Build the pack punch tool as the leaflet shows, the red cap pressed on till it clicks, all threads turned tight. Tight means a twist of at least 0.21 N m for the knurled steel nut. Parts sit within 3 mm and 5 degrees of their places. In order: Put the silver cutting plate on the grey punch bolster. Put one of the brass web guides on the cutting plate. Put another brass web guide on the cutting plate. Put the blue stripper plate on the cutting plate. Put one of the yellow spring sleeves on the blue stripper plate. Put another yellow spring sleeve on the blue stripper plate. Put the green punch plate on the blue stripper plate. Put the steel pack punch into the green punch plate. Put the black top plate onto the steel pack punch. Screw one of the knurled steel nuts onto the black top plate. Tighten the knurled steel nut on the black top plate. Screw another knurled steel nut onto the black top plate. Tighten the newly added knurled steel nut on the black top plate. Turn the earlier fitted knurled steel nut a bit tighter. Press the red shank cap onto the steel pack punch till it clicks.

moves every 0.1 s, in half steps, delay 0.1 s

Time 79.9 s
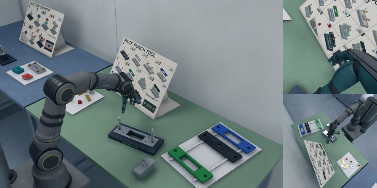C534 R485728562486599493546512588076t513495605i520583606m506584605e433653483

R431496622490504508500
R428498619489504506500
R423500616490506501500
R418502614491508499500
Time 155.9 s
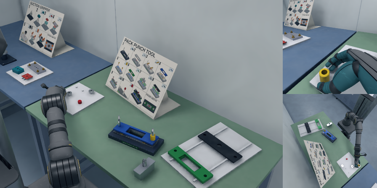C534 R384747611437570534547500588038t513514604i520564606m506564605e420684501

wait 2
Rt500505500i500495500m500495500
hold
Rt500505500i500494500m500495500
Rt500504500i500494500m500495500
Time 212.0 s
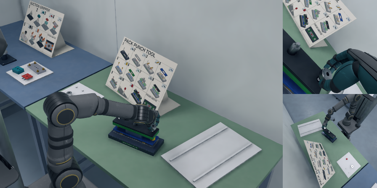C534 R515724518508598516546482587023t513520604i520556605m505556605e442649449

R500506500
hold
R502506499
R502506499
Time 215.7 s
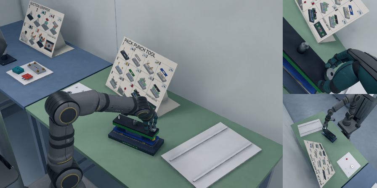C534 R513725516500600500547500588035t513517604i520563606m505567606e443649450

R548500505i499497499m500495499
R530502532i499495499m500499500
R496502546i500498499
R465500541
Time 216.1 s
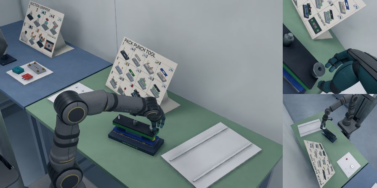C534 R520725517499600500547500588032t513517604i520562605m505562605e449650453

R446498528i500501500
R441498520
R453500497t509506501
R473500469t507508500
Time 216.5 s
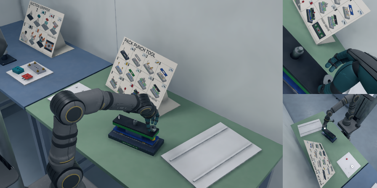C534 R512725522500600500547500588036t510513604i520562605m505562605e446650452

R506500454t502502500
R537500458t499500500
R556500471m500498499
R561502480m500494498
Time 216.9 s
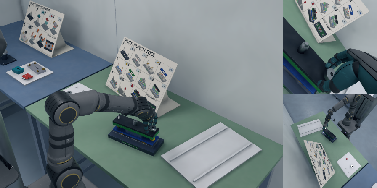C534 R513725516500600500547500589036t514517605i520563605m506568606e443649450

R548502505i499497500m500494499
R530502532i499495500m500499500
R496500546i500498500
R465500541
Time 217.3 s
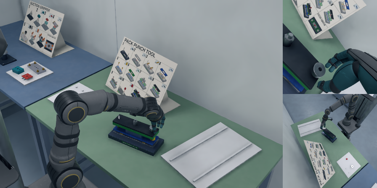C534 R520725517499600500547500588032t513517605i520562605m505561605e449650453

R446498528
R441500520t505503500
R452500495t508507500
R473500469t506508499
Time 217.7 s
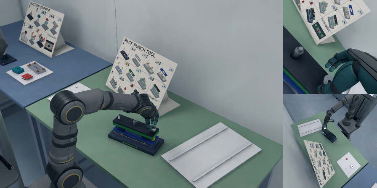C534 R512725522500600500547500588036t511513605i520562605m505562605e446650453

R506500454t501502500
R537500458
R557500468
R561500475m499494499
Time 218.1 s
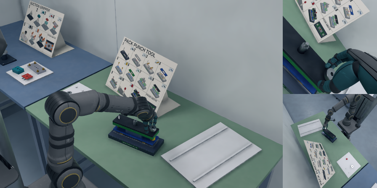C534 R513725516500600500547500589036t513517605i520563605m506568606e443649450

R544500481m499494499
Rm500498500
Rm500501500
Rm500501500
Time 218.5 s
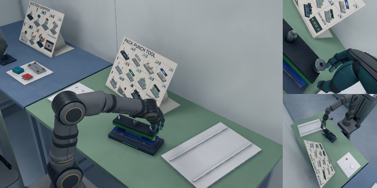C534 R519725514500600500547500588032t513517605i520562605m505561605e447650452

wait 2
R506500523
R506500544
R490502552
R465502541
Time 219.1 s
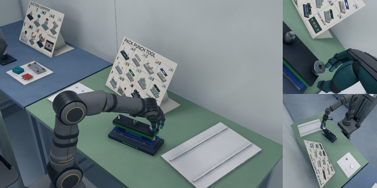C534 R520725516500600500547500588033t513517605i520562605m505562605e449650453

R448500528
R441500520
R451500497t509507500
R473500469t507508499
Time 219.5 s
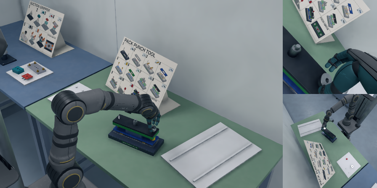C534 R513725521500600500547500588039t509511605i520562605m505562605e446650453

R508500453t501502500
R537500458
R555500469t498499500
R560500478m499494499
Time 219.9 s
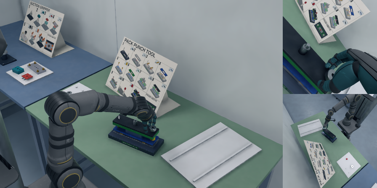C534 R512725517500600500547500588035t514517605i520562605m506567606e443649450

R547500503
R532500532m500499500
R496502546
R467502540
